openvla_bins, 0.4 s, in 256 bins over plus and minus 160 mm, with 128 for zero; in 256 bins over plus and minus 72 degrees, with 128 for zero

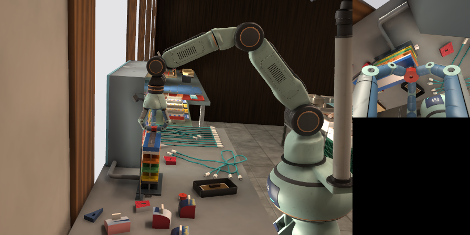R -88 50 1326, -6 97 24, 82 -9 57, 24, tips 0 -21 131, 18 9 131, -17 11 131. Base. Camera 577, 7 -97 -25

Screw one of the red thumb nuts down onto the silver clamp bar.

128 128 128 128 128 128 47 128 123 130 137 131 132 120 134 132 128 128 128
